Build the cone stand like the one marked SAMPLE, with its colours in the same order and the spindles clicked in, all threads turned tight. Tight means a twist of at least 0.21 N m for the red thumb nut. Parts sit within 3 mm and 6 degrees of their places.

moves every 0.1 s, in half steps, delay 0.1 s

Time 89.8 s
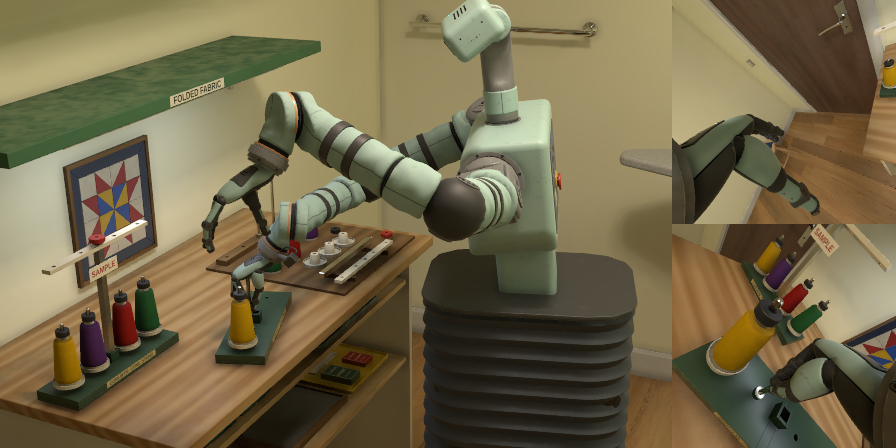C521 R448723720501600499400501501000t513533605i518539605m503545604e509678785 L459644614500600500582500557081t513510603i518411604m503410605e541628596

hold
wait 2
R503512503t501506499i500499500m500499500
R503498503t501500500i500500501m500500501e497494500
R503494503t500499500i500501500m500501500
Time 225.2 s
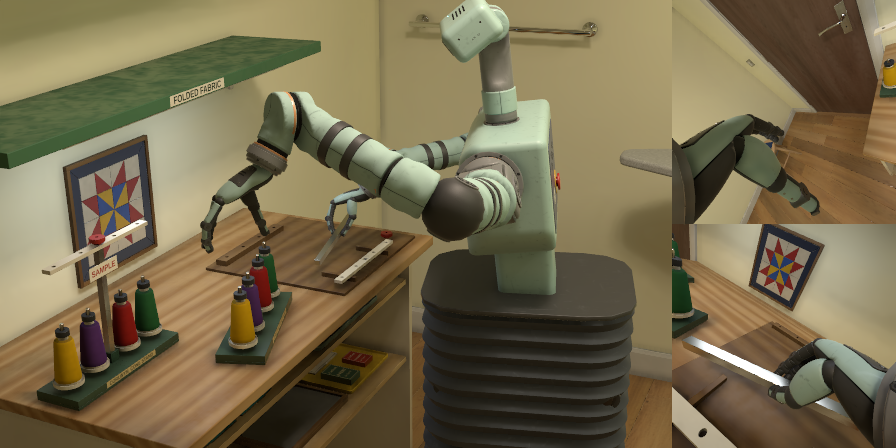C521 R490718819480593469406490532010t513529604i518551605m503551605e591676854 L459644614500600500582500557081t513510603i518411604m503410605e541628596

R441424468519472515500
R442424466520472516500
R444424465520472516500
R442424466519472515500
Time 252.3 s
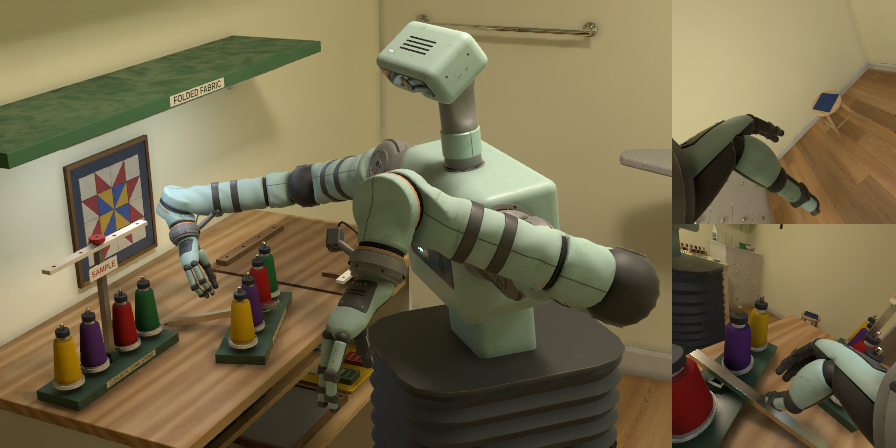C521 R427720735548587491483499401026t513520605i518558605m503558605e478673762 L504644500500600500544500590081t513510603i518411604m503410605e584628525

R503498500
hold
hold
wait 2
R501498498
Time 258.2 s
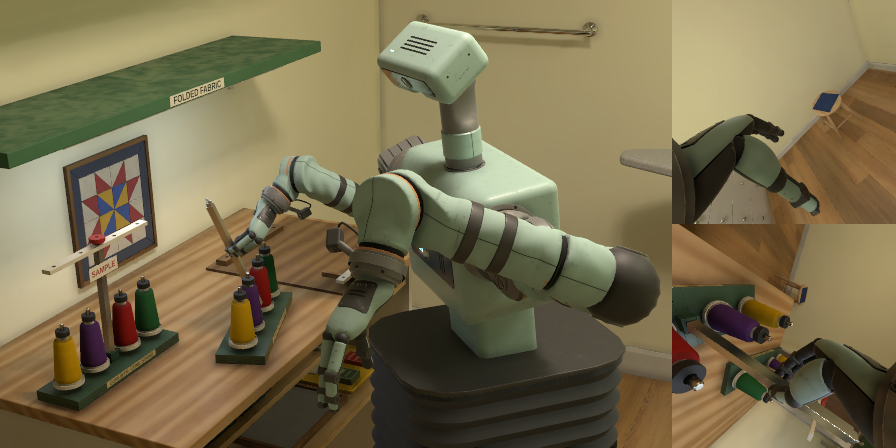C521 R441695730422561516494518402010t513529604i518551606m504551605e534695768 L504645500500600500544500590081t513510603i518411604m503410605e584628525

R498510499
R498508499
R498504499
R495502496t501511497i500492497m499496499
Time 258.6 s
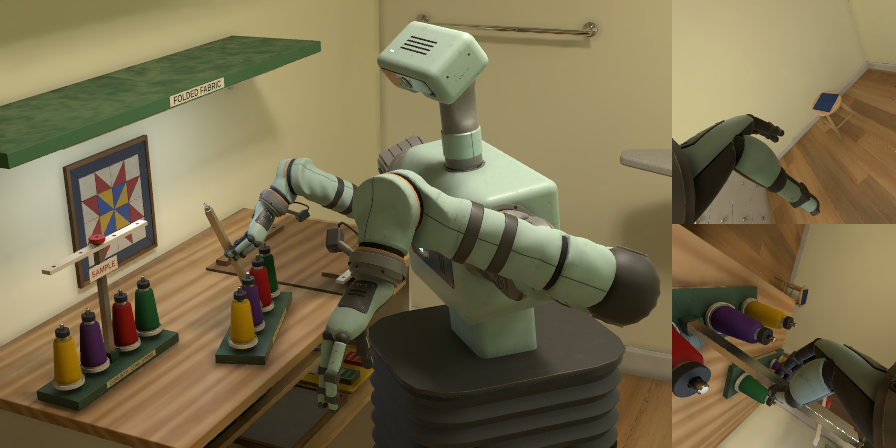C521 R440697730423562516495518402010t513529604i518551606m504551605e533696768 L504645500500600500544500590081t513510603i518411604m503410605e584628525

R489502491
R486504489
R489504488
R508500493498500512500
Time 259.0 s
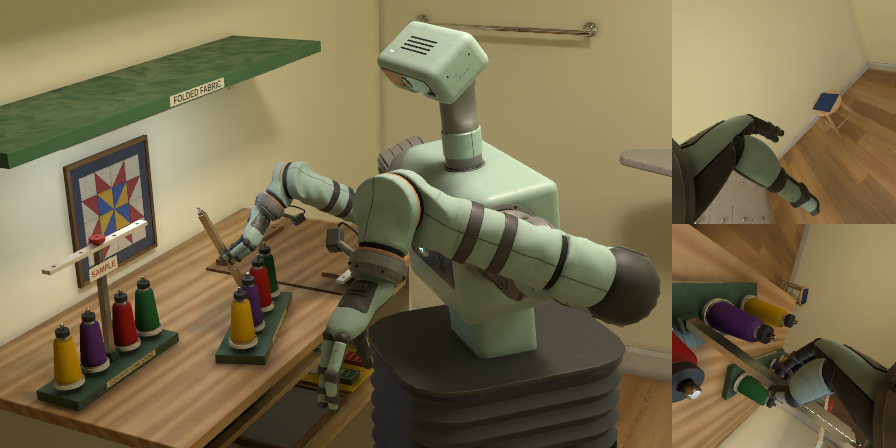C521 R438698728423562516495518402010t513528605i518550605m503551605e531697767 L504645500500600500544500590081t513510603i518411604m503410605e584628525

R527496501497498523500
R542494511492498529500e582546440
R549496519488500531500
R553498527487502533500
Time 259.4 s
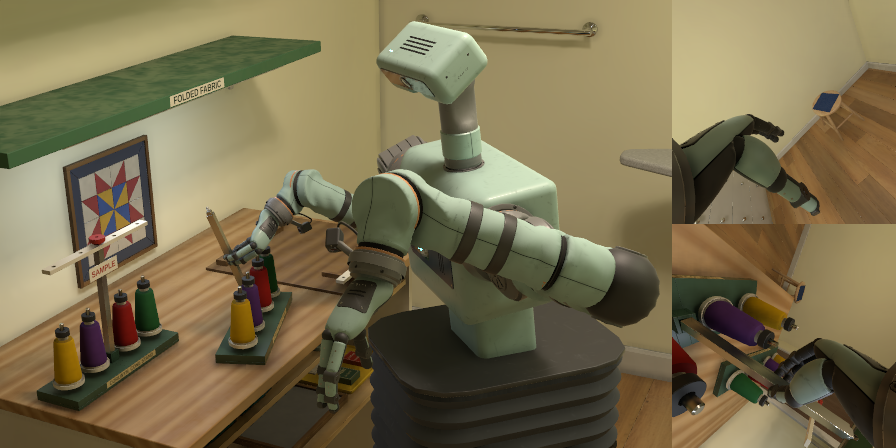C521 R442698728415551513494514401010t513528605i518550605m503551606e541704759 L504644500500600500544500590081t513510603i518411604m503410605e584628525

R551498529488502531500
R533498519492500519500
R511498509497500507500
hold
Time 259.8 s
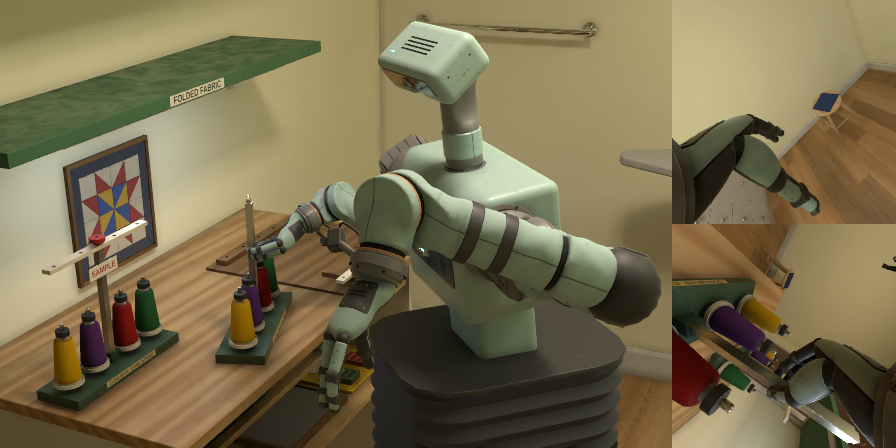C521 R451698733406533510491504400010t513528605i518550605m503550605e559708746 L504645500500600500544500590081t513510603i518411604m503410605e584628525

hold
hold
hold
R503514500
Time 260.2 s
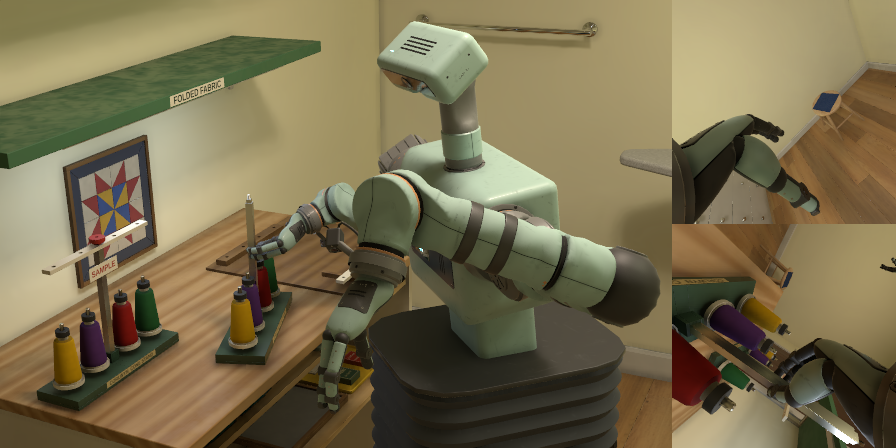C521 R451698733406533510491503400010t513528605i518550605m503550605e559708745 L504645500500600500544500590081t513510603i518411604m503410605e584628525

R503530500
R500530500
R500522500t500509497i499495498m501498499
R502512501t500503499i500498499m500499499
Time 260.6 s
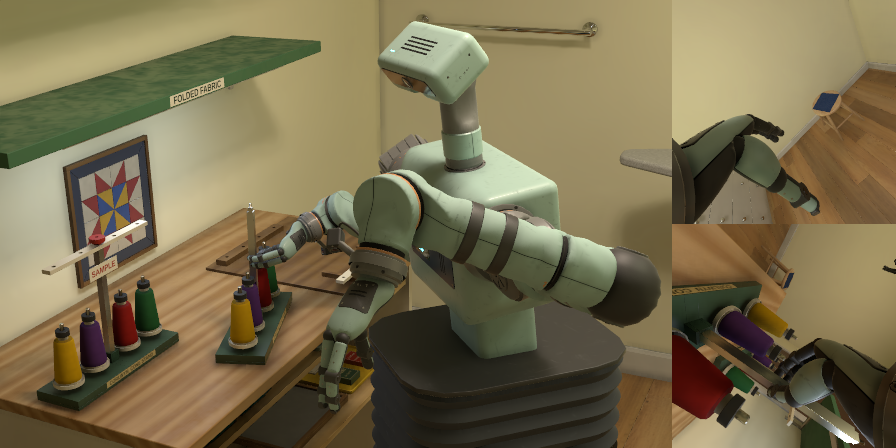C521 R451703733406533510491503400010t513528605i518550605m503550605e560709741 L504645500500600500544500590081t513510603i518411604m503410605e584628525

Rt500499500i500501500m500501500
Rt500499500i500501500
R502498501t500498500i500502500m500502500
Rt500498500i500502500m500503500
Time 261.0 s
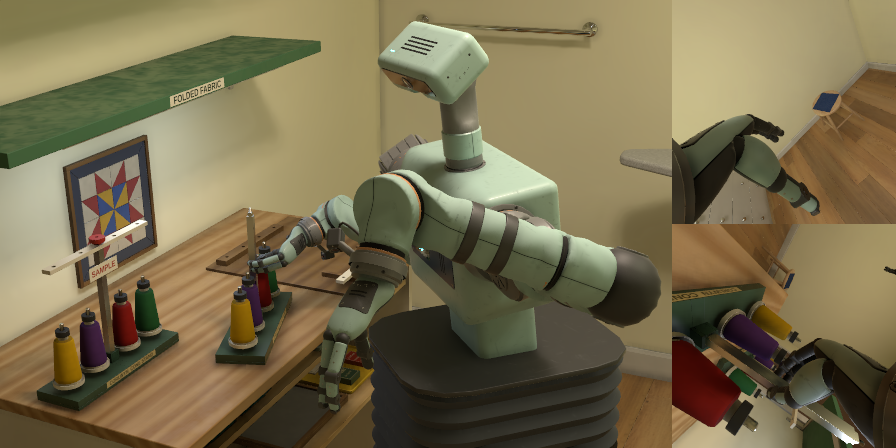C521 R451705733406533510491503400013t513526605i518552605m503552605e561710740 L504645500500600500544500590081t513510603i518411604m503410605e584628525

Rt500494500i500505500m500506500
Ri500505500
hold
R509496502
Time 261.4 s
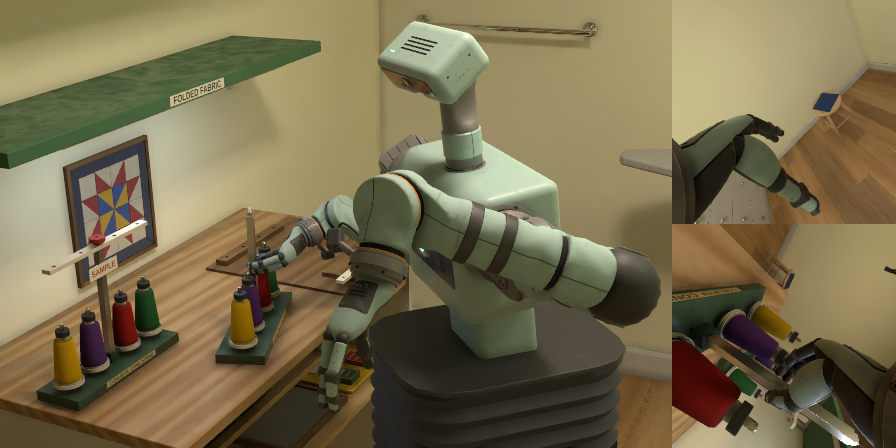C521 R451705733406533510491503400023t513521605i518557605m503557605e561710740 L504645500500600500544500590081t513510603i518411604m503410605e584628525

R528488500m501501500e532480505
R544480497e549466509
R547470496e550462512
R537458499500498503500e551432551
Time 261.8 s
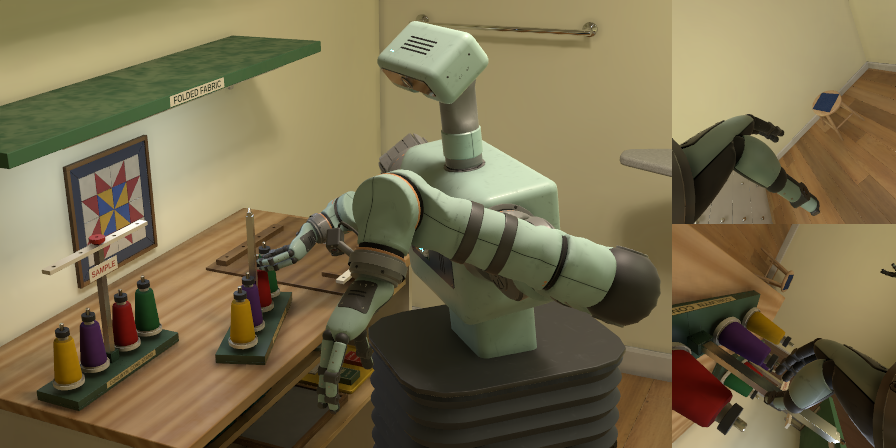C521 R458702732406533510491503401025t513520605i518558605m504558605e567706741 L504645500500600500544500590081t513510603i518411604m503410605e584628525

R518458499e546352632
R507478501500500500500e523308654
R503498503e498378586
R502502501498500499500e497462523
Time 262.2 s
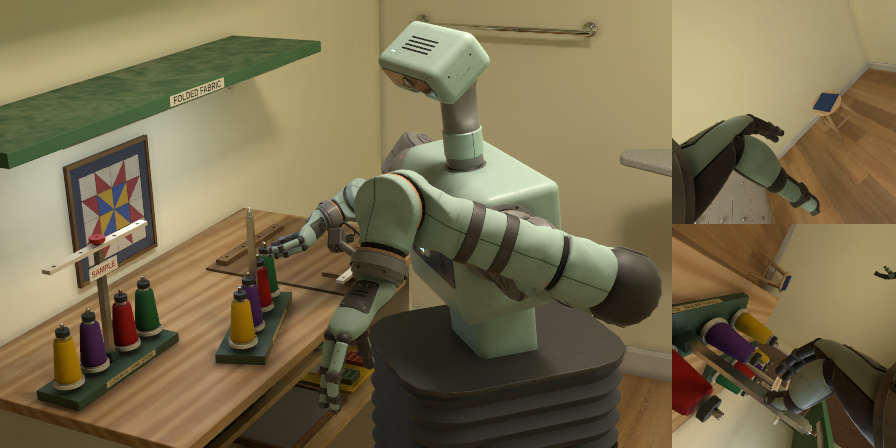C521 R462696732406533510491504400025t513520605i518558605m504558605e575678764 L504644500500600500544500590081t513510603i518411604m503410605e584628525

hold
hold
hold
Rt500497500i499505501m500497498
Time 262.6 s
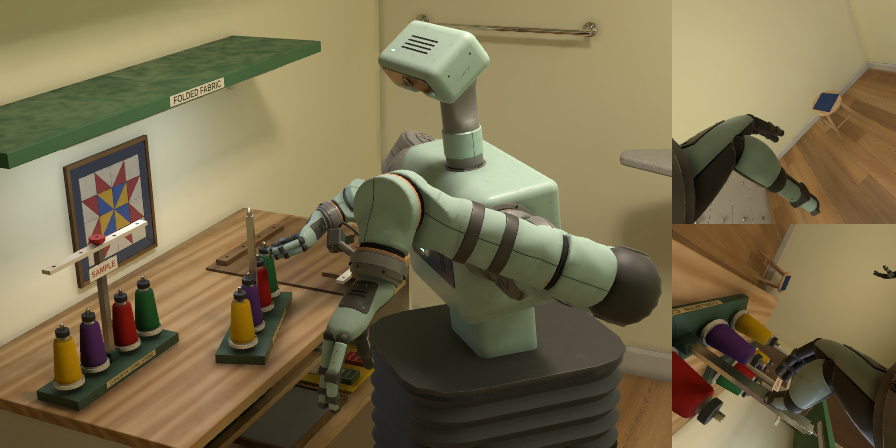C521 R462696731406533510491503400025t513520605i518558605m504558605e574673766 L504645500500600500544500590081t513510603i518411604m503410605e584628525

Rt500488501i498515502m500486488
Rt500477500i496524500m501481474
Rt500474498i496524497m501484467
Rt500480498i497516497m501493472
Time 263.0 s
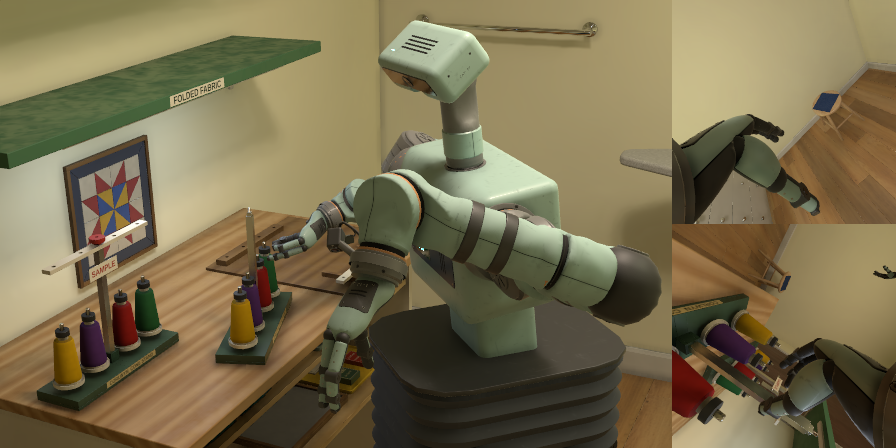C521 R462696732406533510491503400042t513504606i515577607m504541586e574673766 L504645500500600500544500590081t513510603i518411604m503410605e584628525

Rt500489498m501498487
Rm500498494
Rm500499496
hold
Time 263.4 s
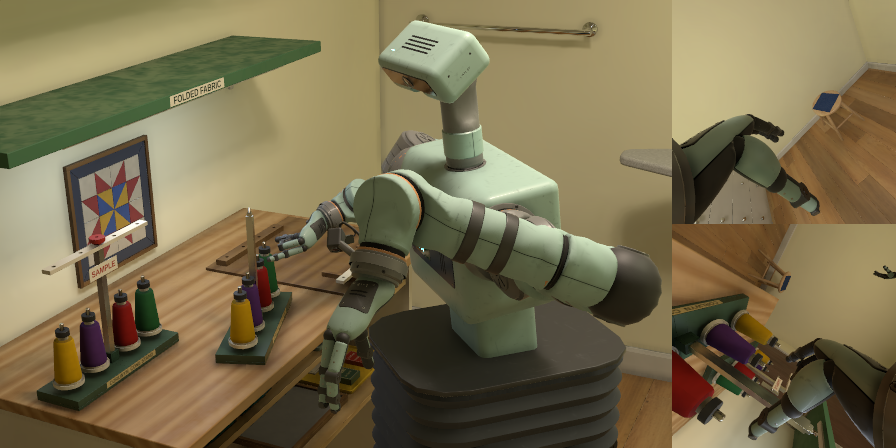C521 R462696732406533510491503400061t512489603i513589604m505536565e574673766 L504645500500600500544500590081t513510603i518411604m503410605e584628525

R502498504497502497500t500510501i499495501
R505496509491504495500t500512501i499490501
R507496516483508492500t500513501i500489501
R511496522477512487500t500512500i500488500
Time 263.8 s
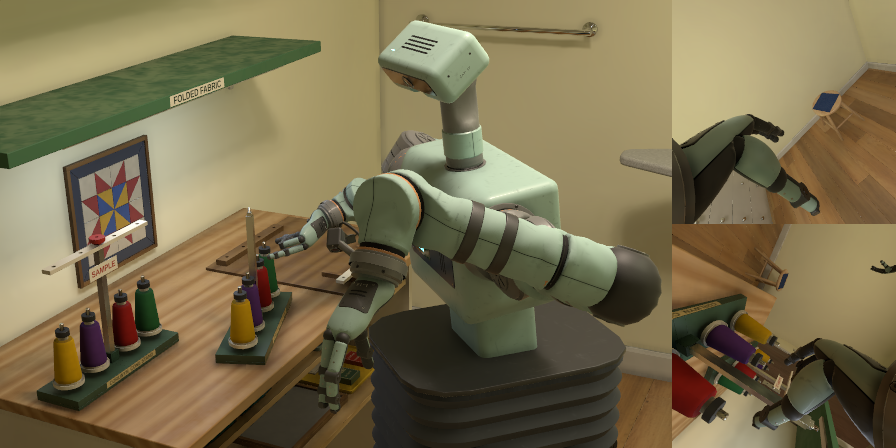C521 R463696733407536510489499401047t513499604i512581605m505536563e575673766 L504645500500600500544500590081t513510603i518411604m503410605e584628525

R514496527473514486500t500513500i500488500
R516496528471514485500t500512500i500488500
R515496530470514483500t500503500i500495500
R515496530470514483500t501514498i501486498m500500499e515508481
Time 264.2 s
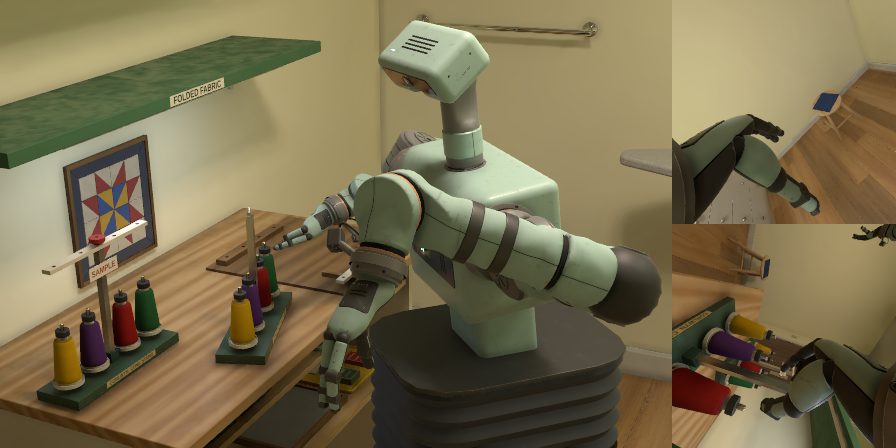C521 R466696738413549510478481405026t513513605i513566605m505536563e579671764 L504645500500600500544500590081t513510603i518411604m503410605e584628525

R513496531470516483500t500498500i500498500m500501500e516522474
R513496531470516483500t500502500i500497500e514520476
R515494530470514483500t501515496i502485496m500500499e510520478
R515496530470514483500t504537485i505465484m500500497e509520479
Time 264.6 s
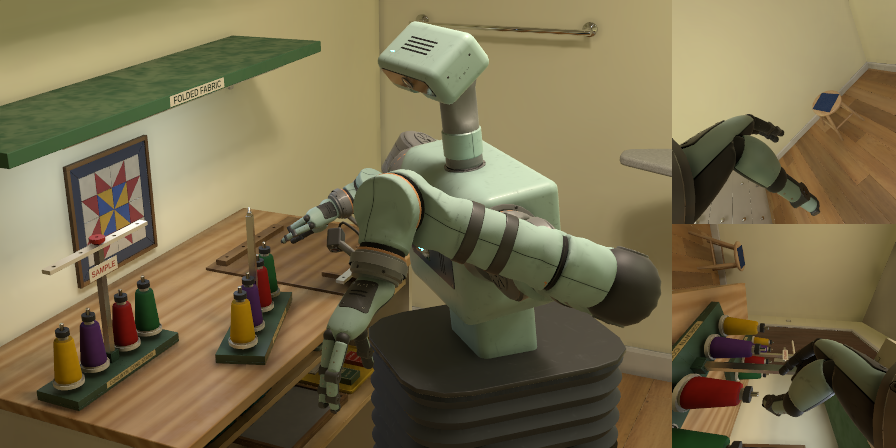C521 R469696745422562507463463415020t513517604i513561605m505537562e582673760 L504644500500600500544500590081t513510603i518411604m503410605e584628525

R515498530470514483500t500504500i500497500m500499500e508514483
R513496531471514485500t499485504i498517505m500500502e504514485
R515496533471516485500i497518505m500500502e503516484
R516498531470516483500e504518483
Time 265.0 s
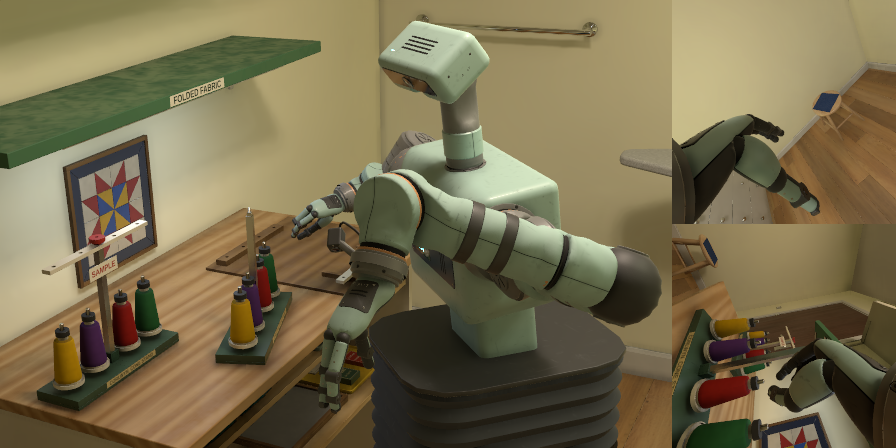C521 R473696751430572500449451429009t513524603i514555604m505536562e584677756 L504645500500600500544500590081t513510603i518411604m503410605e584628525

R513498531470514483500e499518489
R513496531470514483500e495518491
R513498531470516483500e496514492
R513500531471516482500e498512493
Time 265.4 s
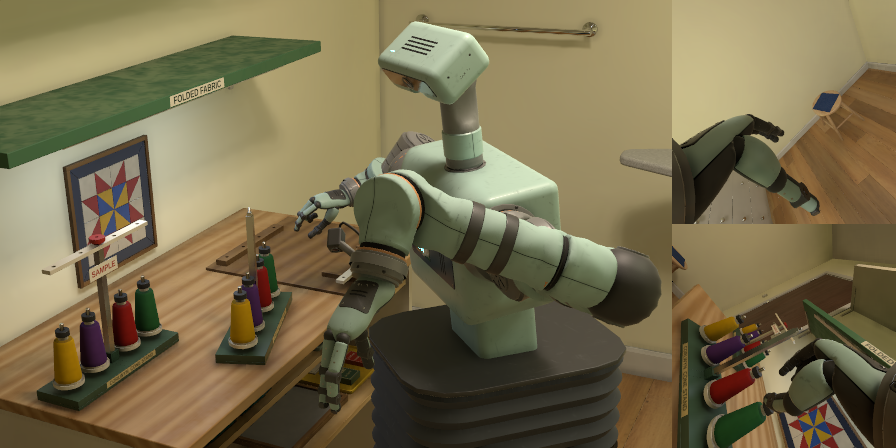C521 R476696758440579489436444448018t513518604i513561605m505537562e584681753 L504644500500600500544500590081t513510603i518411604m503410605e584628525

R516500531471514482500e494514495
R515500533470514483500e492518494
R513500531470516483500e497508497
R513502531470514483500e496504502
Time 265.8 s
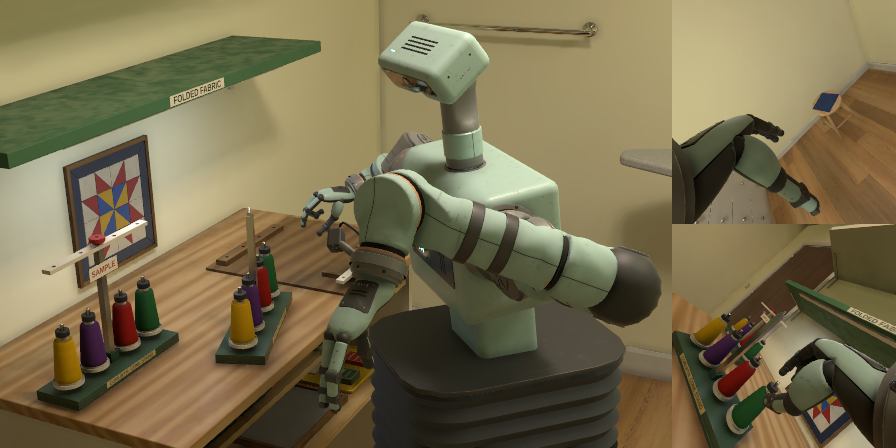C521 R480696764449582477423444470019t513518604i513561605m505537562e583684751 L504644500500600500544500590081t513510603i518411604m503410605e584628525

R513504531470514483500e496500505
R515504530470516483500e496502502
R516504534471516482500e497500503
R520508539471514482500e495500506
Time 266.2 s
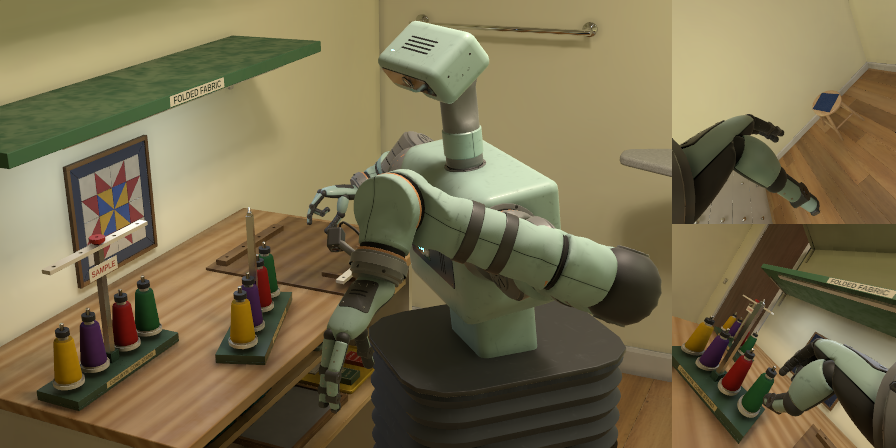C521 R483697770456582463414450492019t513518604i513561605m505537562e582684752 L504644500500600500544500590081t513510603i518411604m503410605e584628525

R526514551470514483500e492504507
R534520566471514485500e487506510
R538526574471514485500e482508513
R538532574471516482500e479506517
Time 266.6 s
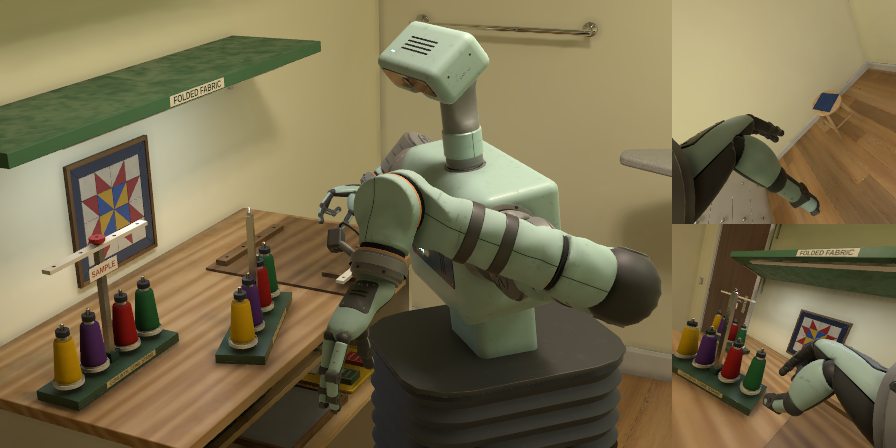C521 R490701782461577449409461511019t513518604i513561605m505537562e580685754 L504645500500600500544500590081t513510603i518411604m503410605e584628525

R539536573471516482500e475504521
R541538574471514482500e473498527
R540538575471514482500e467496532
R538538574471514482500e461492536
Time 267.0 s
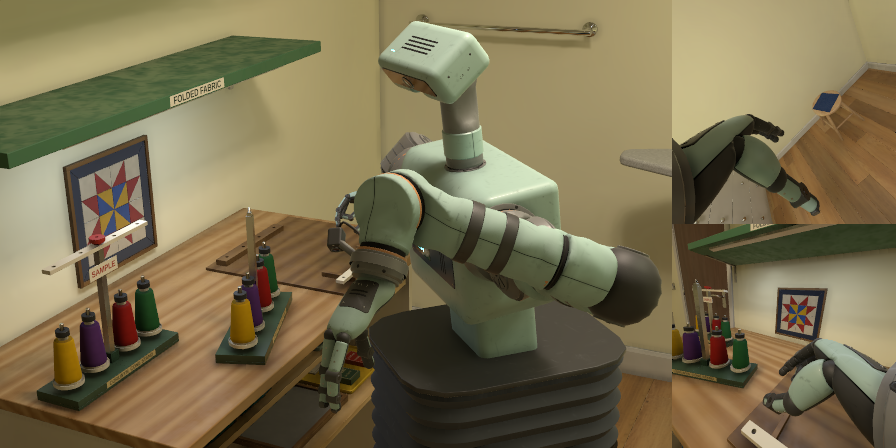C521 R499709798464568436407478529019t513518604i513561605m505537562e574686758 L504645500500600500544500590081t513510603i518411604m503410605e584628525

R538540571473514483500e454492538
R536540567474514482500e442496540
R527540550480512487500e444502532
R513540526491506492500e453510516
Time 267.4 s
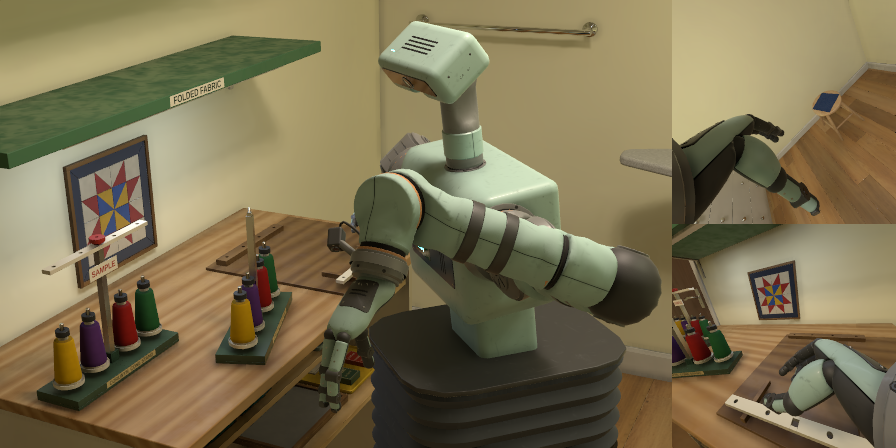C521 R507718813465557426409497541019t513518604i513561605m505537562e563685767 L504644500500600500544500590081t513510603i518411604m503410605e584628525

R505532509e469512506
hold
hold
hold
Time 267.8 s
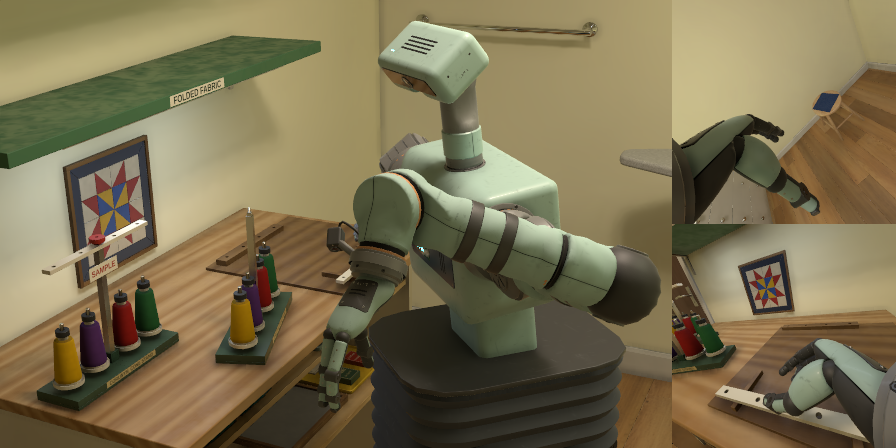C521 R508723815465556425410500543019t513518604i513561605m505537562e556686769 L504644500500600500544500590081t513510603i518411604m503410605e584628525

hold
R500498500
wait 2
R500518500
R500538503
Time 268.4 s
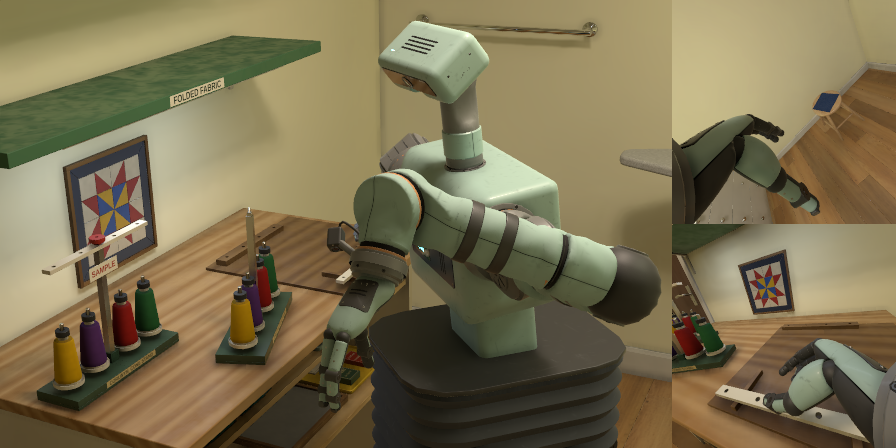C521 R508724815465556425410500543019t513518604i513561605m505537562e557686769 L504644500500600500544500590081t513510603i518411604m503410605e584628525

R500546503
R500544503t500503500i500498500e454506512
R500534503t500505500i500496500
R500522500t500505500
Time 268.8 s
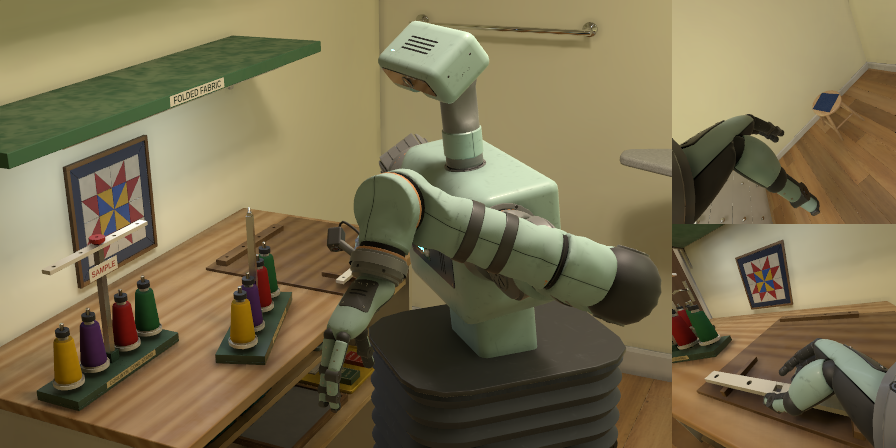C521 R508734815464556425410500543017t513519604i513560605m505537562e549688771 L504644500500600500544500590081t513510603i518411604m503410605e584628525

R500510500t500504500i500496500
Rt500504500i500496500
Rt500504500i500496500
Rt500504500i500496500
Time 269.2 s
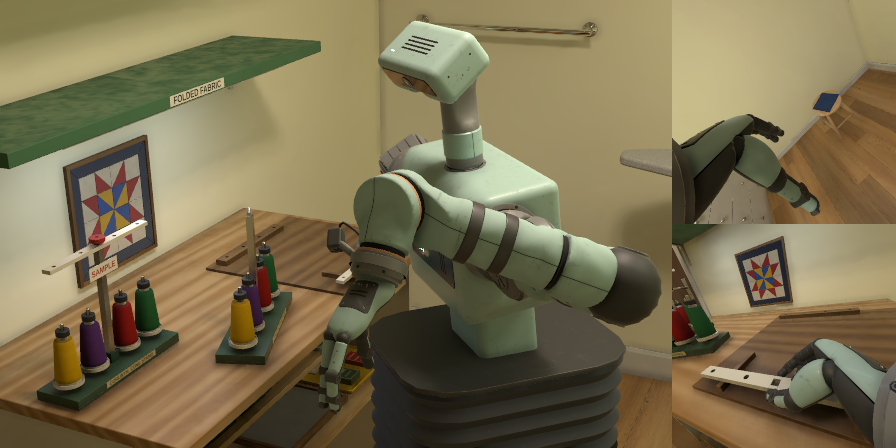C521 R508736815465556425410500543010t513524604i513555605m505536562e545687773 L504645500500600500544500590081t513510603i518411604m503410605e584628525

Rt499500500i500499500
Rt500504499i501496499
R500494500t500508498i501492498m500500498
R498466496t501511497i501490497m500500497
R493434492t501509497i501492497
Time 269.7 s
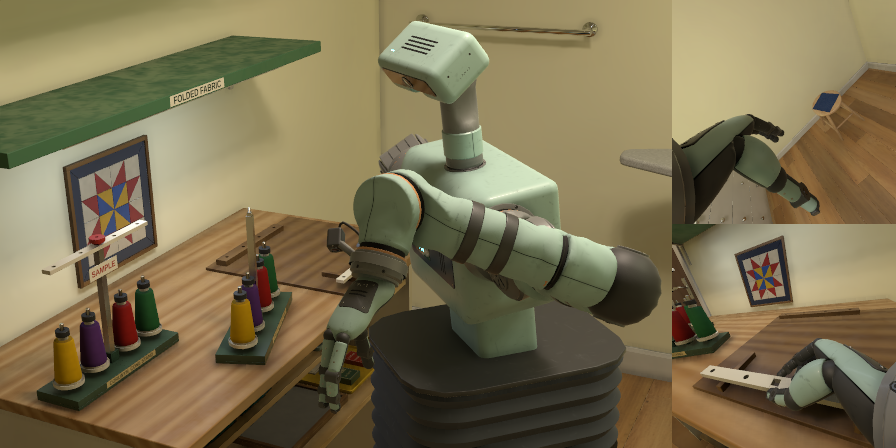C521 R508735815465556425410500543007t513525605i513554605m505536561e545687773 L504644500500600500544500590081t513510603i518411604m503410605e584628525

R483414473500498500500t501507498i501494498m500500497
R469406455499496502500t501508498i501493498
R464406446499496502500t501509498i501491498m500500497
R463408444499496502500t501510497
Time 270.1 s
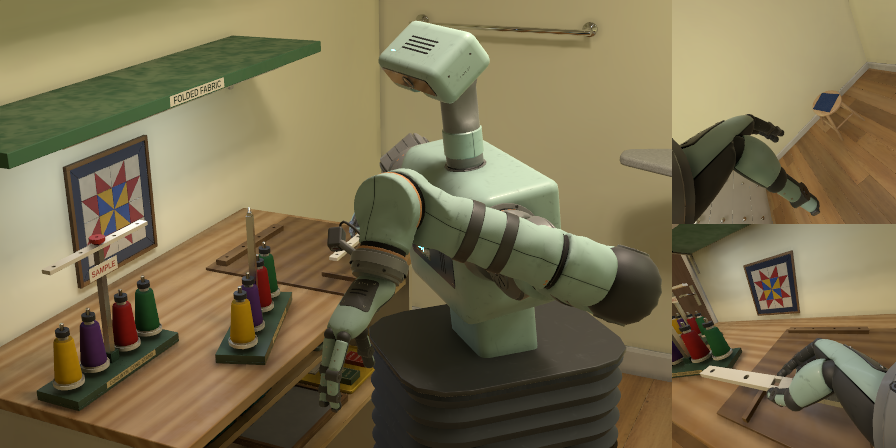C521 R503717809467557425409500541007t513526604i513554605m505537558e559690765 L504644500500600500544500590081t513510603i518411604m503410605e584628525

R461408446499496502500i501490497m500500497e531494487
R460408447497494503500i502490497e522488495
R460408447m500500498e517484501
R462408449497496500500e513480506
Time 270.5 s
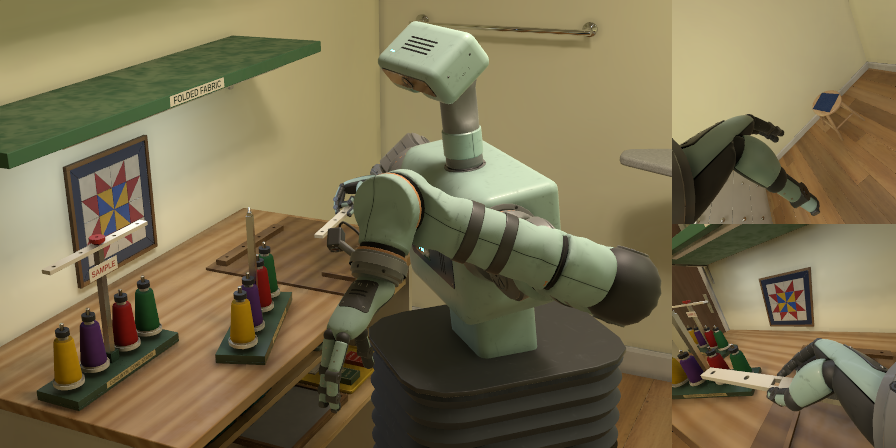C521 R495698797469557424407500538007t513526604i513554605m505537554e567688762 L504644500500600500544500590081t513510603i518411604m503410605e584628525

R463410447497496500500e510474513
R461410446499494502500m500501499
R460412445
R457418442499496502500
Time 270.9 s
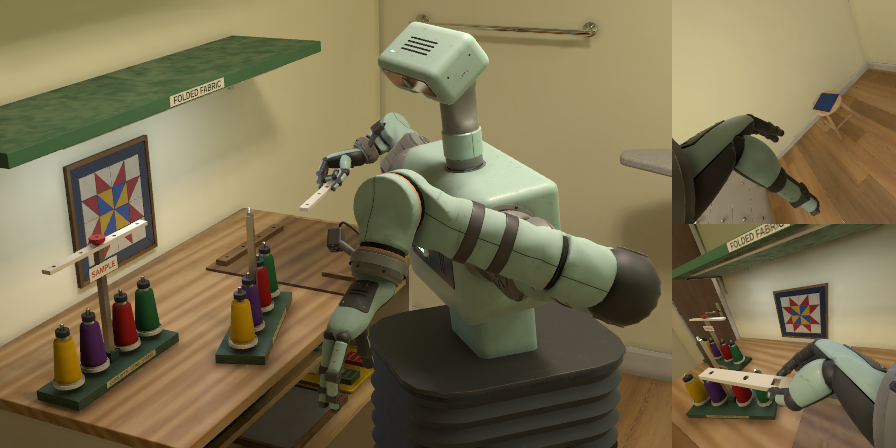C521 R486678785472557423406500535007t513526604i513554605m505537553e570682765 L504644500500600500544500590081t513510603i518411604m503410605e584628525

R450430434499494502500
R446446426499492502500e472492522
R441468420499488502500
R437486416499486502500
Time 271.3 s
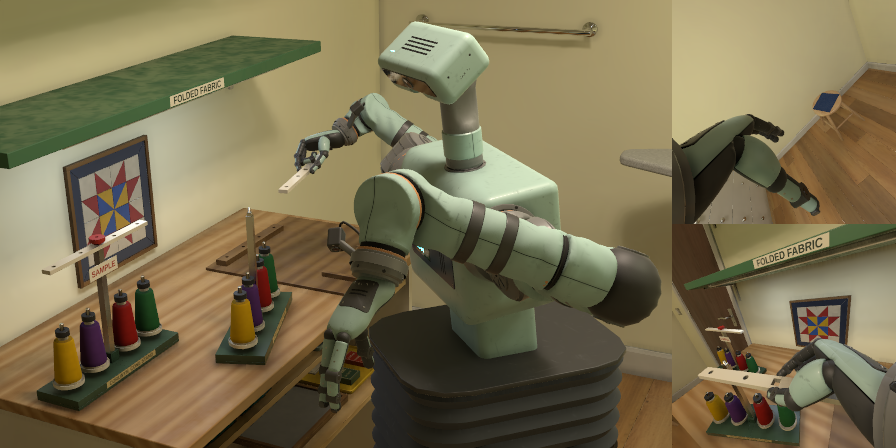C521 R475665769476557422404500530007t513526604i513554605m505538553e567677770 L504644500500600500544500590081t513510603i518411604m503410605e584628525

R435502415499486502500
R436512413499486502500
R438516414500488500500e440518514
R440516418500488500500
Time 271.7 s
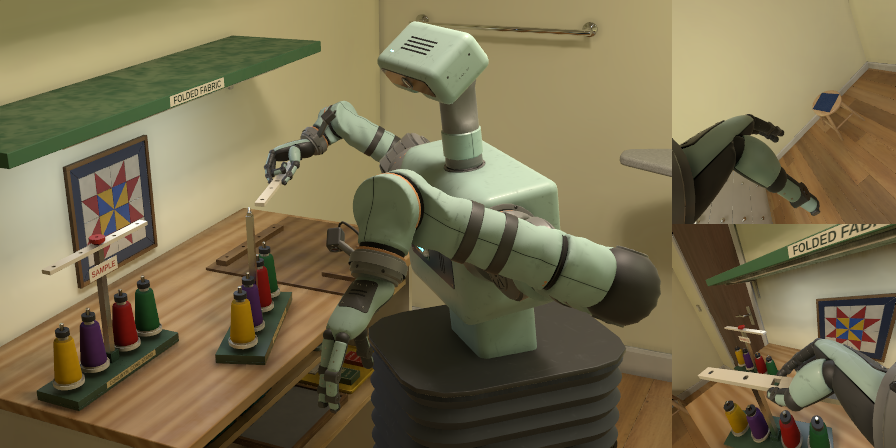C521 R461666750484557419402500519007t513526604i513554605m505538553e556678774 L504644500500600500544500590081t513510603i518411604m503410605e584628525

R447512432499490502500
R460510447499492502500t502510497
R475506464500494500500
R487502482
